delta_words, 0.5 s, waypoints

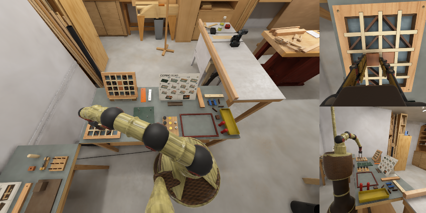R -539 978 345, 0 100 0, -3 0 100, 44. Base. Camera 1890, 1 87 50, 100 -1 0

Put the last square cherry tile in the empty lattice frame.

R down 10 tipaway 0 close 9 B500501500
